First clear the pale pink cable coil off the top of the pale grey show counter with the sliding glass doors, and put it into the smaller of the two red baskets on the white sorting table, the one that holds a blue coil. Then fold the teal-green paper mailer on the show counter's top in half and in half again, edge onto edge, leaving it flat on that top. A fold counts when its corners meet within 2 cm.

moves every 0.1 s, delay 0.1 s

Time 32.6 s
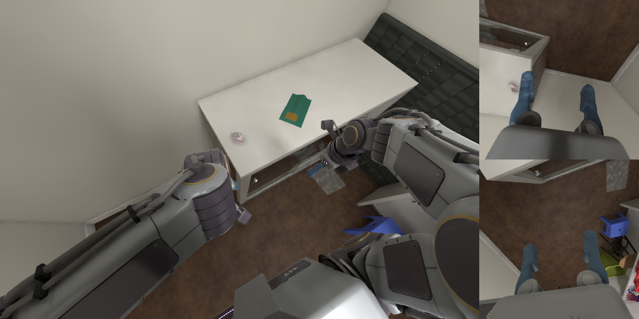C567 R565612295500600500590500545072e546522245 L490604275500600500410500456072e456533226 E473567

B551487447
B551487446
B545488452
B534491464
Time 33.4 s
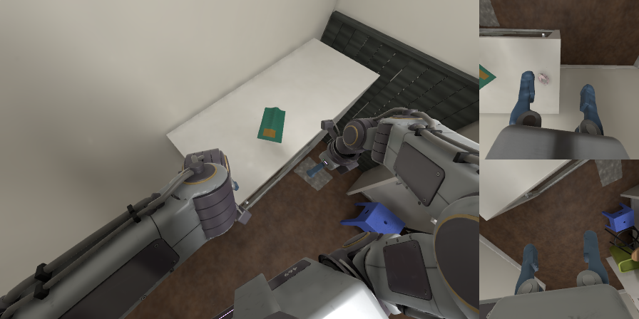C566 R560614292500600500589500546072e541524243 L485606271500600500411500454072e452535223 E473567

hold
hold
hold
R489504502500498500497 L498502500500496498500
R477509504500495500492 L495504500500491496496
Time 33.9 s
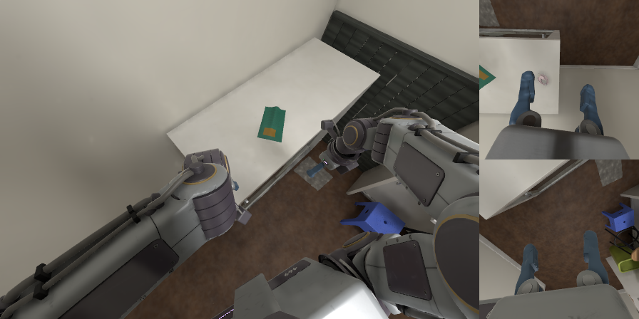C567 R561614292500600500589500546072e543524243 L486607271500600500411500454072e453536223 E473567

R463516507500492500500 L491507500500484494500
R453520509500490500489 L488510500500478492492
R447522510500488500500e490507516 L485513501501471489500
R443523510500488501495e497506519 L482515501501466486493
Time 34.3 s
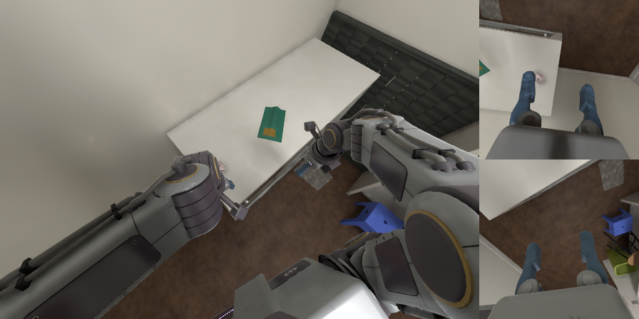C567 R550619294501600500585500553059e539526246 L484609271506600501420505440066e447538223 E473567

R442523510500487501500e500506523 L480516502501463485500
R442523510501487501494e497509525 L479517502500460484496
R442523511501487501500e494513528 L478518502501459483500
R442523511501488501494e488517527 L478518502501458483495
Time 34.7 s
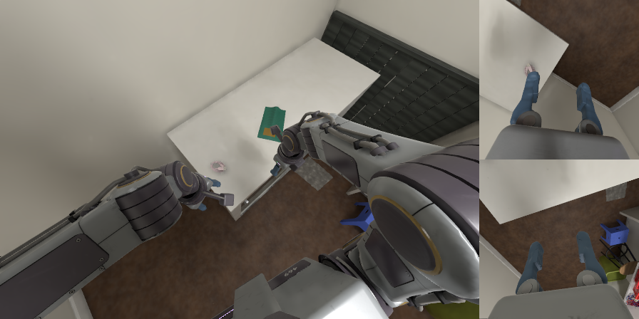C566 R530626298501600499576500565050e536528253 L476614272522597508454517413056e429545223 E473567

R442523510500488501500e486520528 L477518502501458483500
R442524510500488501494e482524526 L477518502500458483495
R442524511500488501500e481527526 L477518502500458483500
R442524511501487501494e478531523 L477518502501458483495
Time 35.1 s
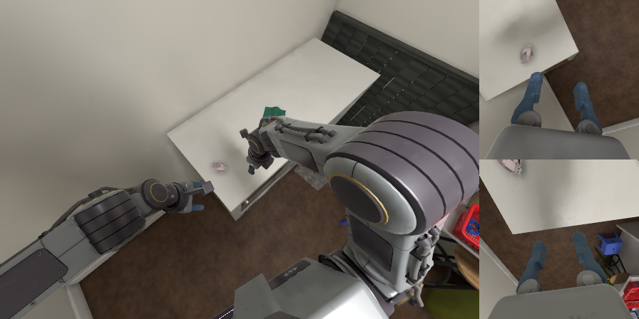C566 R508636302501600499565500576039e529537265 L467621273534591525512522403047e411558214 E473567

R442523511501487501500e478533522 L476518503501458483500
R442523510501488501495e476537518 L475518503501459484496
R443523510501488501500e475540515 L476517502501460484500
R446523510500488501497e475543512 L477516502501463485500
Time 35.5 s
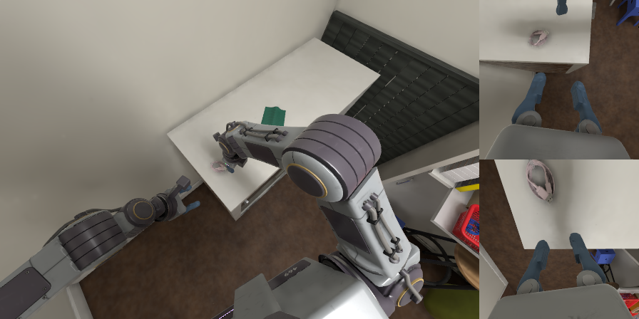C566 R488644306501600500553500585030e521550272 L459627274535583543561515422038e403567206 E473567

R454519508500490501500e478539508 L481514502501467487500
R464515507501492501500e483533505 L483512502500472489496
R478509505e489521501 L487509501500478492500
L490507500500485494500
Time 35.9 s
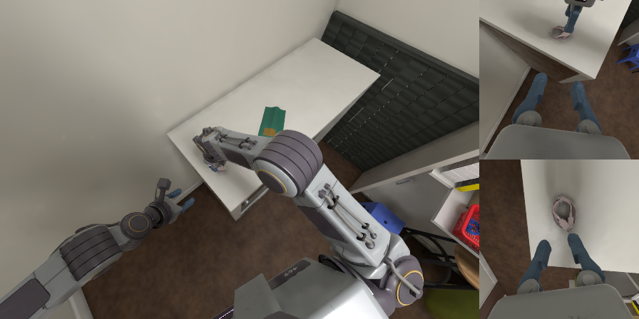C566 R474650309500600499544501590027e516560274 L453632275529578555585505448035e400572202 E473567

R497501501 L495504500501491496500
R500500500500500500500
R500500500
L500500500
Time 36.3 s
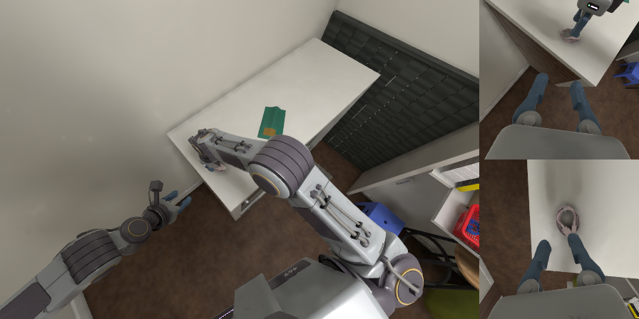C566 R472650309500600500542500591027e514562274 L450633275525576559592500461034e399574200 E473567

hold
hold
R498512501
R495524502
R494534503500499500500
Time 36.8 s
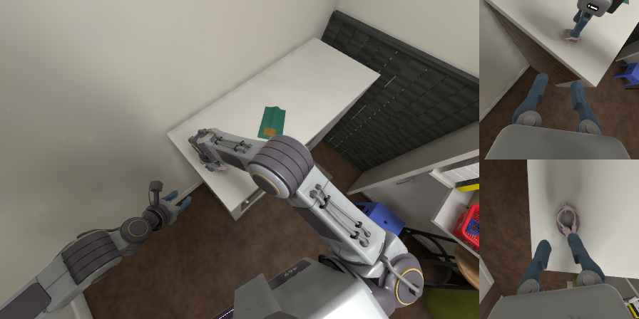C566 R471651309500600500542500591027e514563274 L450633275525576559592500461034e399574200 E473567

R494537503
R496535502
R498528501
R499517500
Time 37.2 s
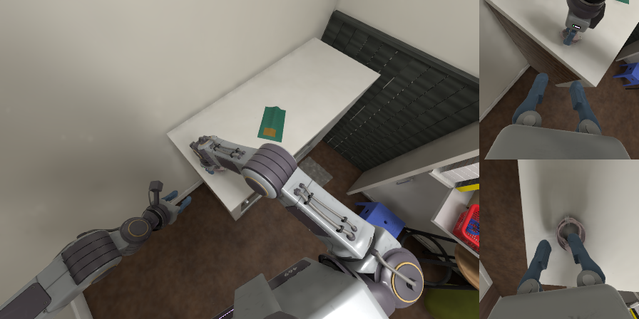C566 R470665310500600499541500591027e511576276 L450633275525576559592500461034e399574200 E473567

hold
R500503500
R500501500500500500490
R500501500500500500490
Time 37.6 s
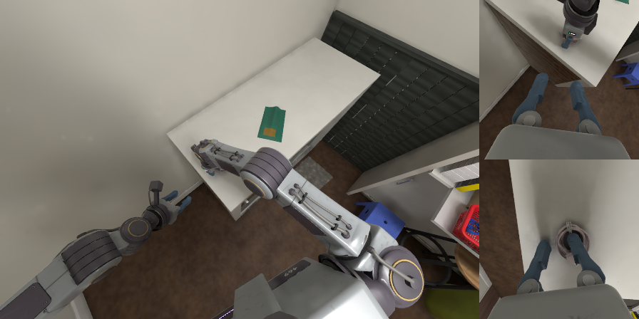C566 R469667310500600500541500591027e511577276 L450633275525576559592500461034e399574200 E473567

R500501500500500500490
R500501500500500500475
R500501500
hold
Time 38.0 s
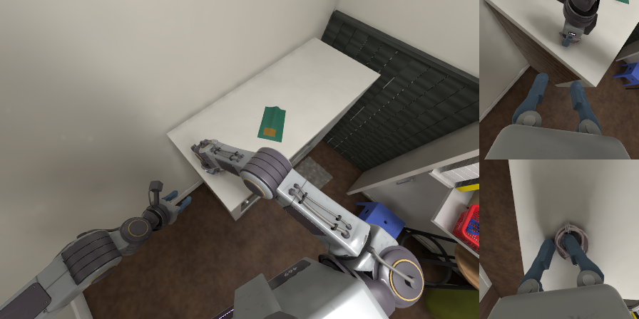C566 R469667310500600500541500591012e511577276 L450633275525576559592500461034e399574200 E473567

hold
hold
hold
hold
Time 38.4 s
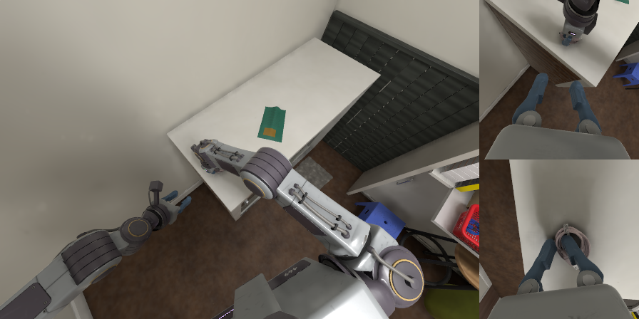C566 R469667310500600500541500591009e511577276 L450633275525576559592500461034e399574200 E473567

R501490500
R503477499500502500500
R508463496500507500500
R515459491500513500500
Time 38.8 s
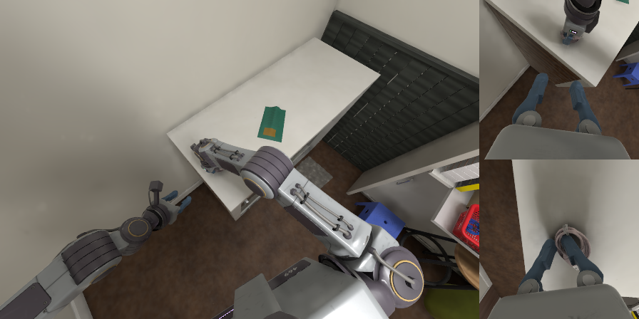C567 R471665310500600500541500591008e513575276 L451634274525576560592500462034e401574198 E473567

R521464487500518500500
R525472484499522500500
R529477482499526499500
R532479480499529499500
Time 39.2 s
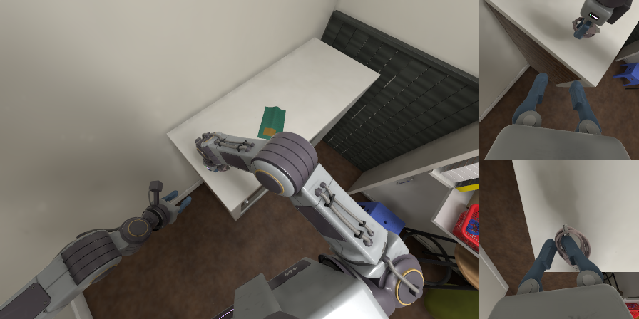C566 R477651306499600500561500579008e518556274 L450633275525576559592500461034e399574200 E473567

R532481479499528499500
R530483481500526500500
R524486485500521500500
R518490489500517500500
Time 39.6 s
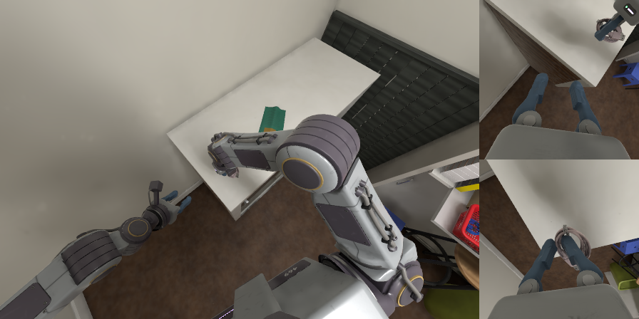C566 R486645300500600500581500559008e524547273 L450633275525576559592500461034e399574200 E473567

R511494493499510499500
hold
hold
hold
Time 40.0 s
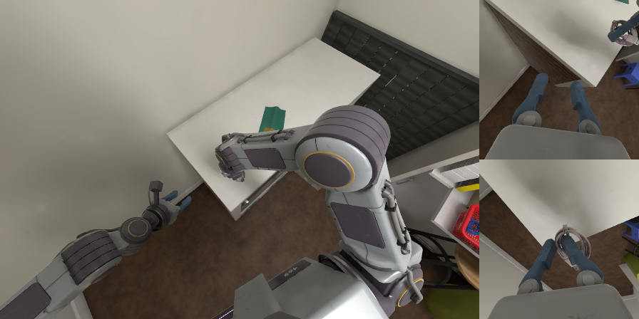C566 R491643297500600500589500546008e529543273 L450633275525576559592500461034e399574200 E473567

hold
E493496
E471485
E439469
E406453
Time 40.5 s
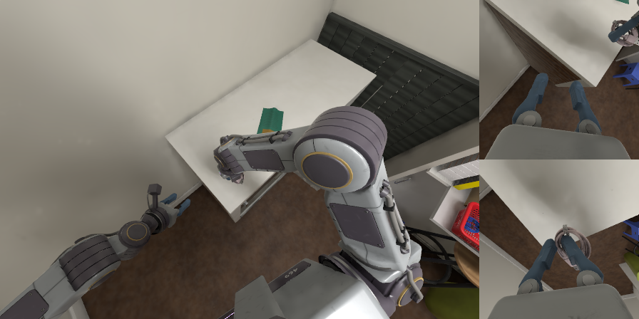C566 R491643296500600500588500548008e529544273 L451634273524576560593500463034e402574197 E469565

E380440
E365432
E363431
E375437
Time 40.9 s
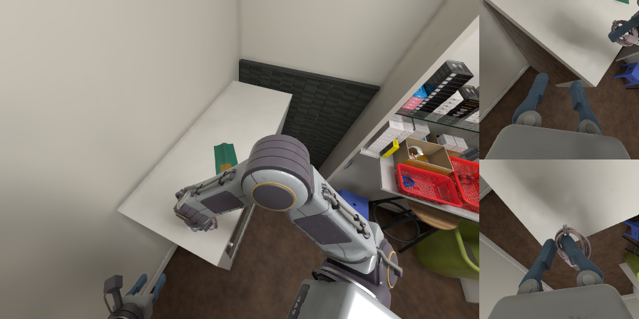C556 R469650283500600500562500578008e513551277 L441640246499576564600500502034e425581157 E444552

E400450
E436468
hold
hold
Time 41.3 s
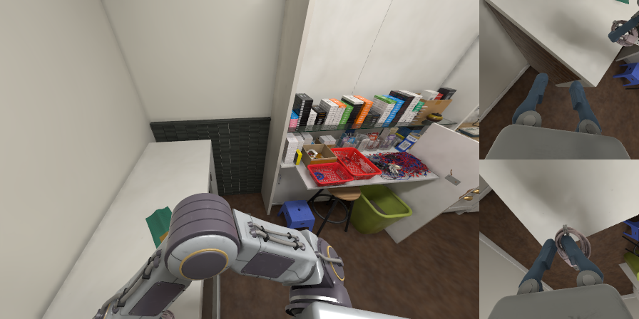C540 R446649262500600500515500599008e487550278 L439639215467576555585500552034e471580130 E417539

hold
hold
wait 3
E509502
E530508
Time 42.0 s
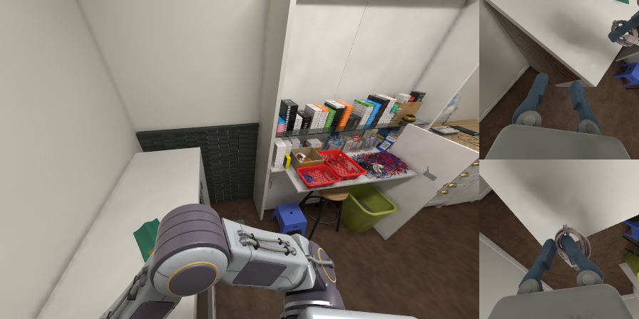C538 R443649257500600500508500600008e484550276 L441640211463576553582500558034e478580128 E414537

E561517
E593527
E621535
E641541
